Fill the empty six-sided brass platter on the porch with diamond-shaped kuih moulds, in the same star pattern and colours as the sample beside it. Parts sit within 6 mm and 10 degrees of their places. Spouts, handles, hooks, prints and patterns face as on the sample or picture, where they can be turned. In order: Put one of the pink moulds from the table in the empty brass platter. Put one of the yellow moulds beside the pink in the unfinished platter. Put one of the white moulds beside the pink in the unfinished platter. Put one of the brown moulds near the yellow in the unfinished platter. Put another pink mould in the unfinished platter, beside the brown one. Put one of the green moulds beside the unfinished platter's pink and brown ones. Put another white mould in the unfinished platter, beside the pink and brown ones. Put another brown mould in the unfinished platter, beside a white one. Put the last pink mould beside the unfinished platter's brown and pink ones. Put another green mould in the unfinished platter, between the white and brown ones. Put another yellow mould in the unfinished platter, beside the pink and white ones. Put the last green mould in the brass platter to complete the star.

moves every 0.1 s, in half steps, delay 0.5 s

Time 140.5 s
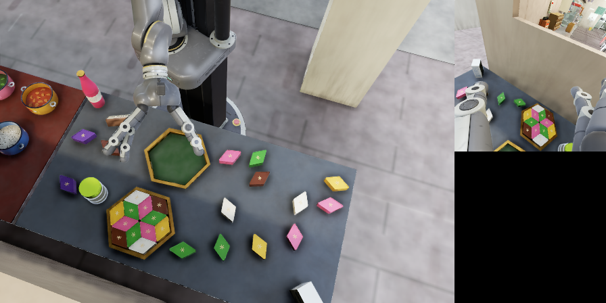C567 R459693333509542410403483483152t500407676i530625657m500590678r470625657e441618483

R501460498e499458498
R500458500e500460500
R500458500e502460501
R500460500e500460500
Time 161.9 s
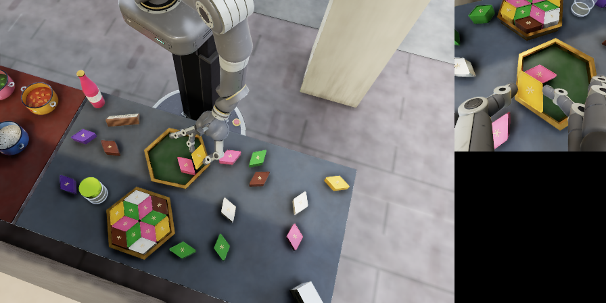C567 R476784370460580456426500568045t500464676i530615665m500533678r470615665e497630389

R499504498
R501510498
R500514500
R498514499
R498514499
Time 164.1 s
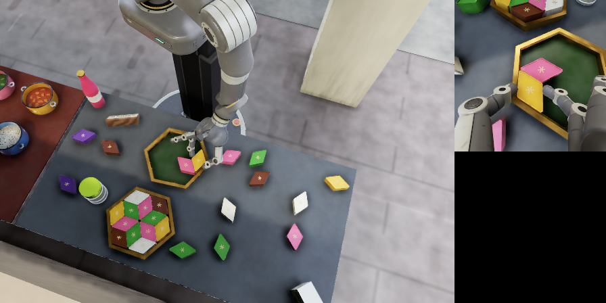C567 R475794369459580456427501568046t500464676i530616665m500533678r470616665e499641386

R500498500t500499500i500509492r500509492
R500486500
R502472501i500505495r500505495
R516454494499496502500i500504497r500504497
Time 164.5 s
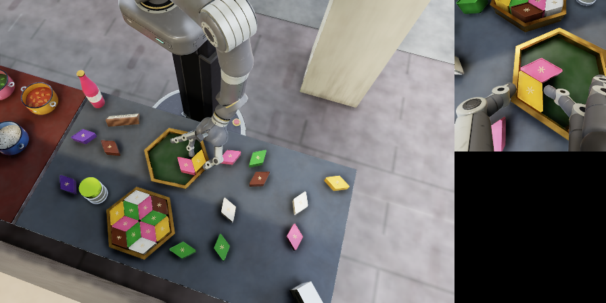C567 R475793369459580456427501568052t500461676i530614666m500537678r470614666e499641386

R535440487499492502500
R558448477497486503500
R576464467497480503500
R587480462497478503500
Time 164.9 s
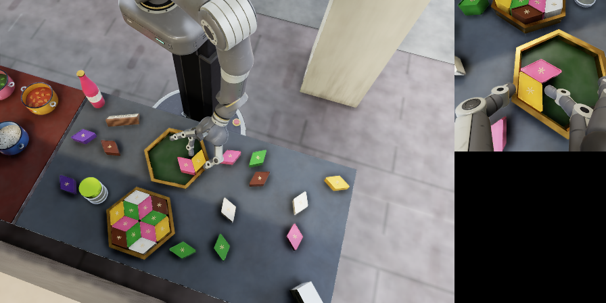C567 R476791369459580455427501568054t500460676i530621659m500538678r470621659e499639386

R591492463495478503500e520506512
R591498463495476503500e521514508
R589500463496476501500
R591500463496476501500
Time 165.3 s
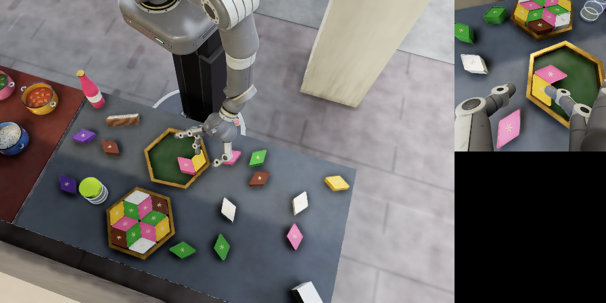C567 R485780365462579451421500562054t500460676i530625657m500538678r470625657e499629391

R589500463496478501500
R589500463496478501500
R590500461496476501500
R589500463494476498500
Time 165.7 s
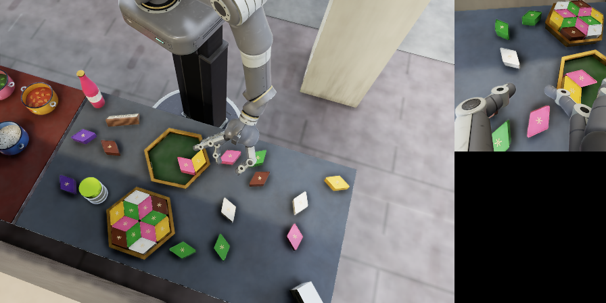C567 R505778357469576443412500547054t500460676i530625657m500538678r470625657e504629394

R589500463494476498500
R587500462496476499500
R587500462496476499500
R589504463494476498500
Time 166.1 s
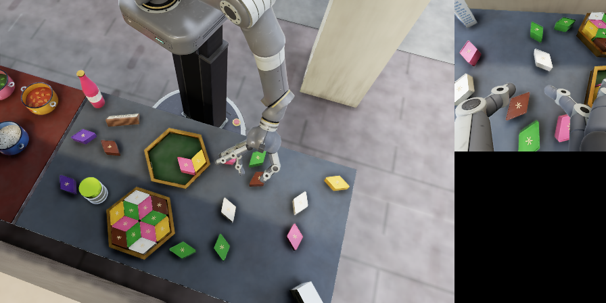C567 R526779348478574437405499532054t500460676i530625657m500538678r470625657e508633396

R587510464494476498500
R575522469496480499500
R557530474498484499500
R532532484498490499500
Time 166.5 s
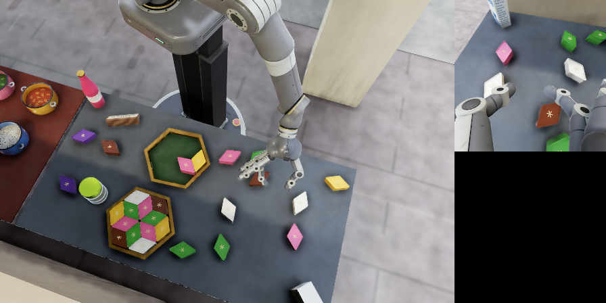C567 R546779340490572431401500515054t500460676i530625657m500538678r470625657e512638397

R512526493
R502514501
R499504502
hold
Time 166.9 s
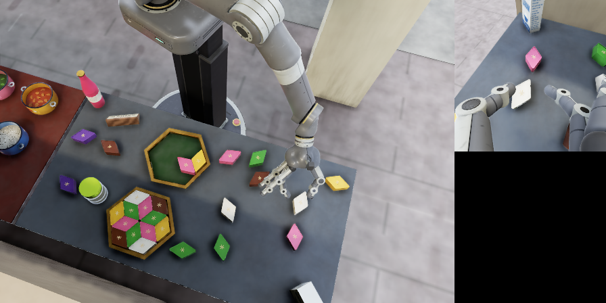C567 R563782332500570428400499499054t500460676i530625657m500538678r470625657e515647397

hold
R500512500501498498500
R500526500
R499538502
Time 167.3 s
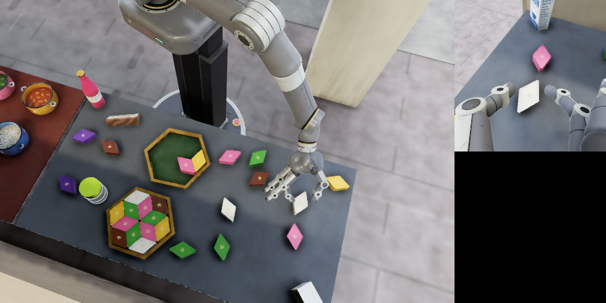C567 R567787331502569428400500496054t500460676i530625657m500538678r470625657e517654397

R502540501
R499532502
R500520500
R500510500
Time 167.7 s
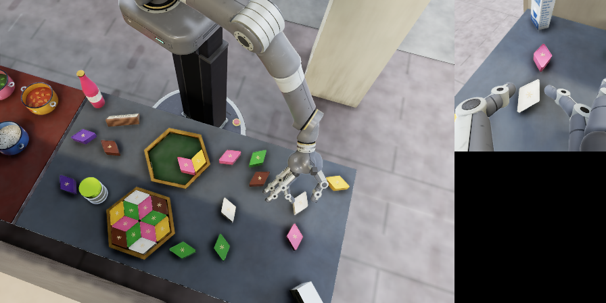C567 R567789331504569428400500495054t500460676i530625657m500538678r470625657e517655397

hold
hold
hold
Rt500505500m500495500
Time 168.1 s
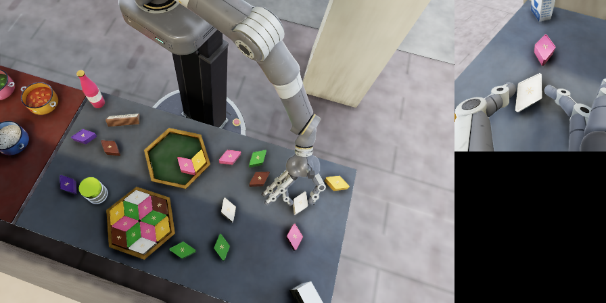C567 R567796331504569428400500495054t500460676i530625657m500538678r470625657e518662397

hold
Rm500495500
Rt500505500m500495500
Rt500500501m500499500
Rt500501500i500498501m500497499r500498501
R500492500i500497503r500497503
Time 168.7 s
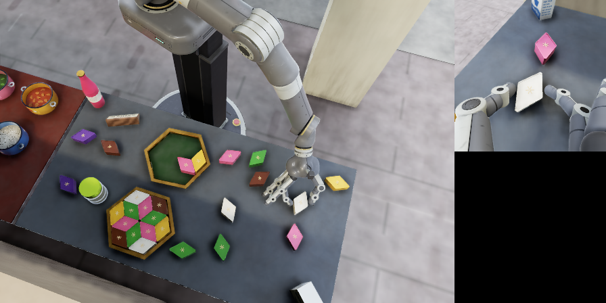C567 R567797331504569428400500495053t500461676i530625657m500537678r470625657e518663397

R500480500t500503499i500497503m500496499r500497503
R493458502i500494505r500494505
R482436505500504500500i500497502r500497502e483434493
R462428508500508500500i500499501r500499501
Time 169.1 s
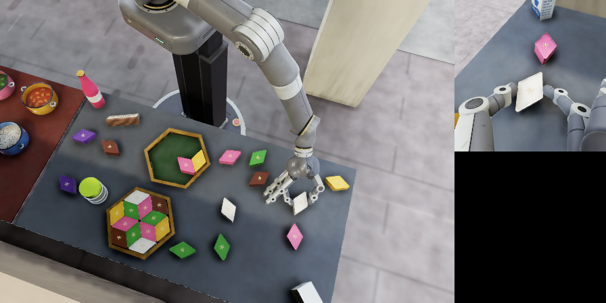C567 R567797331504569428400500495046t500464676i530625657m500533678r470625657e518663397

R439436512500514500500
R419454515500518500500
R409474520500520500500
R403488520499522502500
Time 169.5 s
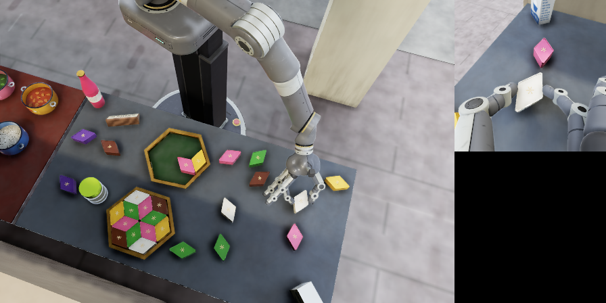C567 R566791331504569428400500495045t500464676i530618663m500533678r470618663e517659397

R401496520501522502500
R401500520501522502500
R401502520499522502500
R403500520500522500500
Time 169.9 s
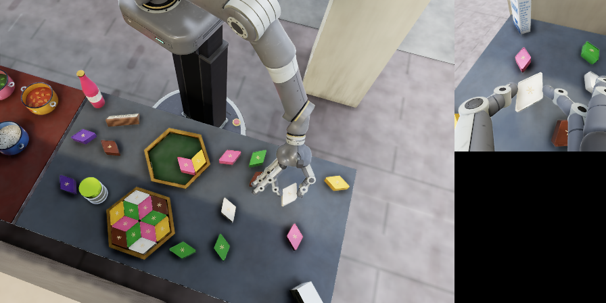C567 R551779334497570428400501506045t500465676i530619662m500533678r470619662e512643396

R401500520500522500500
R401500520499522502500
R403502520499522502500
R403500520499522502500
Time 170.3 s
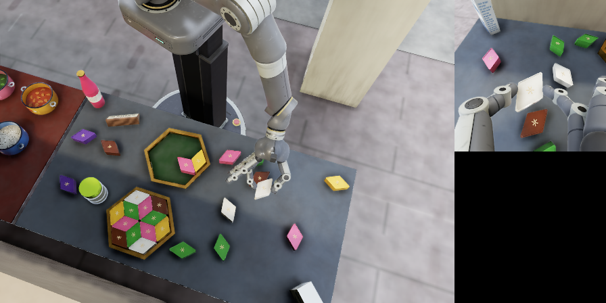C567 R530778339485570430402501522045t500465676i530620662m500533678r470620662e509636395

R403500520502522501500e473492484
R403500520502522501500e470494481
R401500518499522502500e474496482
R403502519499520502500
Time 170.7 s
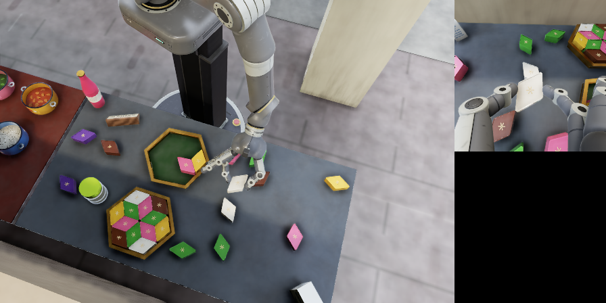C567 R508778343474570433407501537045t500465676i530620662m500533678r470620662e505633393

R403506519500520500500
R410514518500520500500
R425524516501518502500
R449528511501512502500
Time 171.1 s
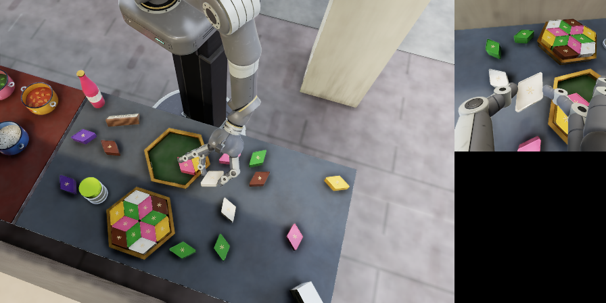C567 R486778348463570439414501552045t500465676i530620662m500533678r470620662e500632390

R474526505500506500500
R491520504
hold
hold
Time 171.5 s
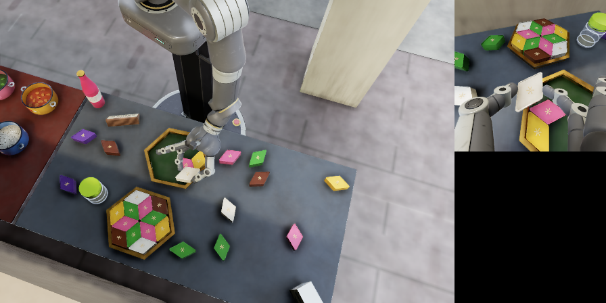C567 R465781352455570445423501564045t500465676i530620662m500533678r470620662e495633386

hold
hold
R500502500
R499504502500498500500
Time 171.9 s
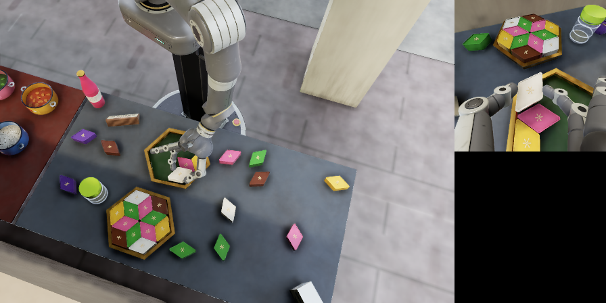C567 R460786353452570447426500567045t500465676i530620662m500533678r470620662e493639383

R499508502
R499512502
R501514502
R503514503
R503516503
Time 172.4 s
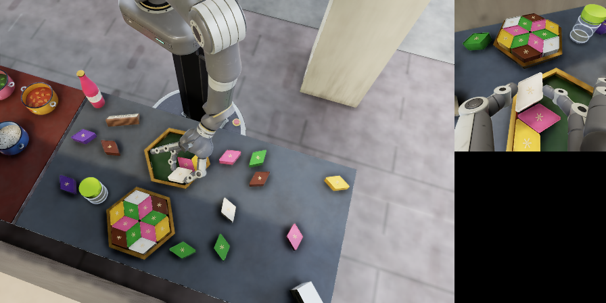C567 R460786353452570447426500567045t500465676i530620662m500533678r470620662e494639383

R501516502
R500518500
R502520499
R502514501
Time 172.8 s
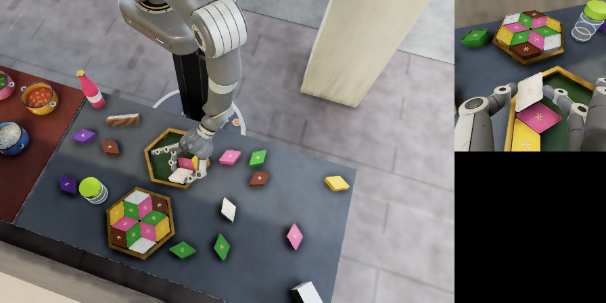C567 R460789353453570446425500566045t500465676i530620662m500533678r470620662e494642382

hold
hold
Rm500498500
Rt500501500m500499500
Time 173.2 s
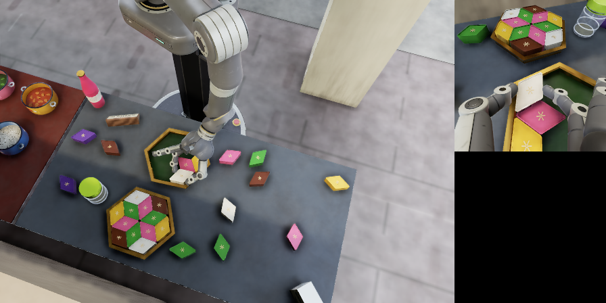C567 R461793354453570446425500566045t500465676i530620662m500533678r470620662e495646382

Rt500499500m500501500
Rt500497500m500502500
Rt500496500m500503500
Rt500495500m500504500
Rt500494500i500502498m500506500r500502498
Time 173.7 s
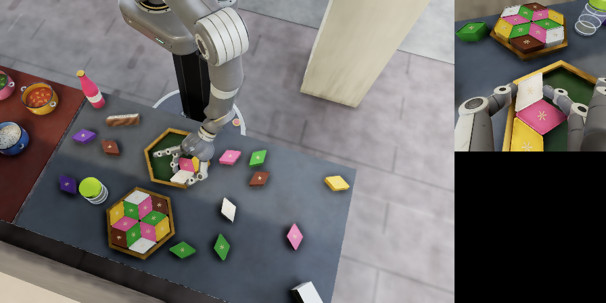C567 R461794354453570446425500566045t500465676i530620662m500533678r470620662e496647381

Ri500504497r500504497
Rt500497500i500504496r500504496
hold
R500498500i500503497r500503497
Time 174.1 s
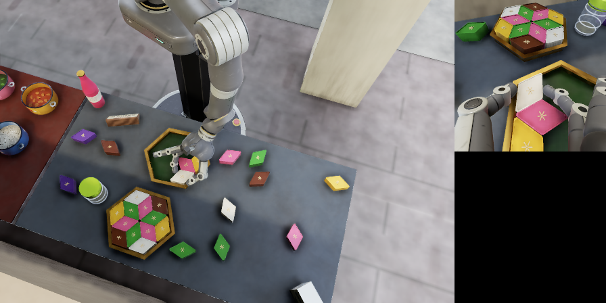C567 R461794354453570446425500566049t500463676i530620662m500535678r470620662e496647381

R500484500
R502470501500496500500
R510458501500486500500
R518452503498474501500
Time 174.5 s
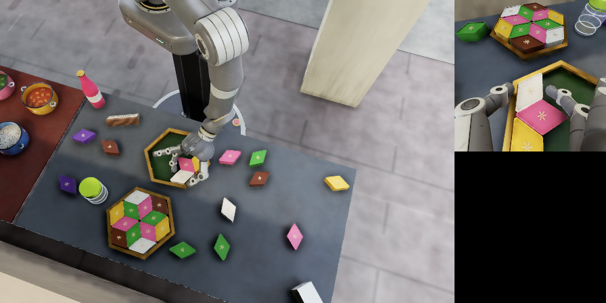C567 R461794354453570446425500566059t500458676i530621660m500540678r470622660e496647381

R524458503498468501500e495466509
R527472501500464500500e491476504
R527482501500464500500
R527488501500464500500
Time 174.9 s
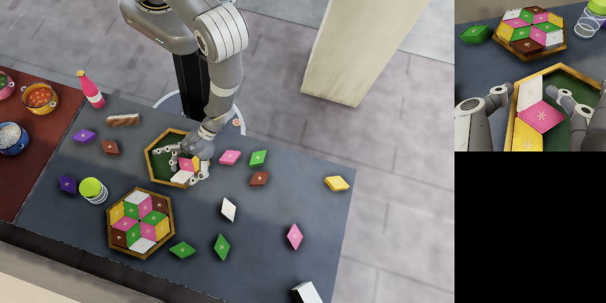C567 R461791354453570446424500565060t500457676i530624657m500541678r470624657e495644382

R529490502500462500500
R527492501500462500500
R527494501501462498500
R527496499501462498500
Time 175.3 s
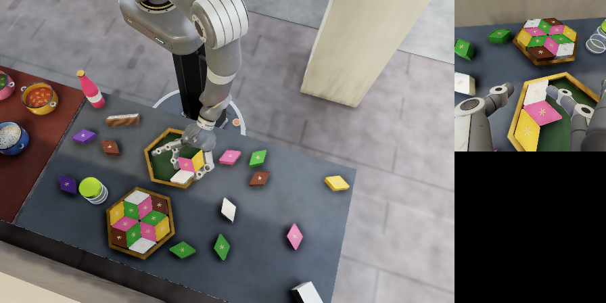C567 R467782354467569436411500546060t500457676i530624657m500541678r470624657e494636384

R525496499498464499500
R525498499498464499500
R527500499500462500500e490504493
R527500499500462500500e490502493
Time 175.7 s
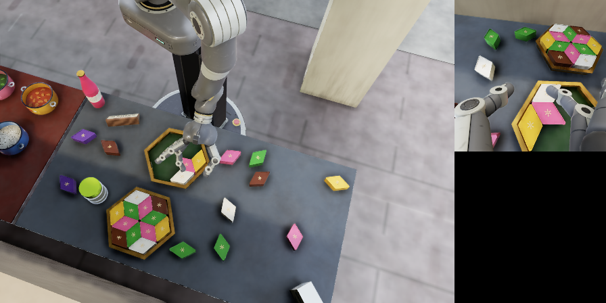C567 R473780354486569430402500520060t500457676i530624657m500541678r470624657e493635384

R527500499501462498500e488500492
R525500499501464498500
R528500497500464500500
R528498497500462500500
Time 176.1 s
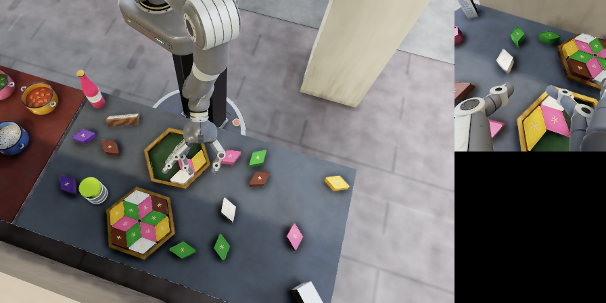C567 R480779354506569428400500491060t500457676i530624657m500541678r470624657e490636382

R528498497500462500500e498500499
R528500497500462500500
R530500498500462500500
R528500495502464499500
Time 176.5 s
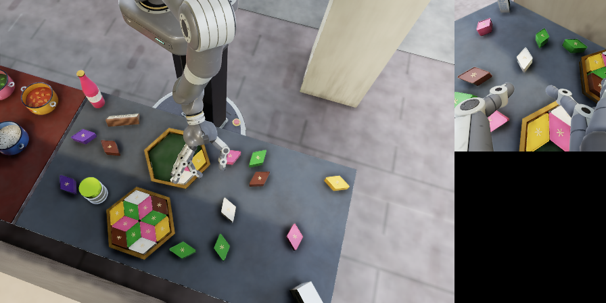C567 R486779354526569433407500464060t500457676i530624657m500541678r470624657e488636381

R528500495502464499500e506500502
R528500495500462500500e512504503
R530500498500462500500e510504503
R528498495500464500500e506504502
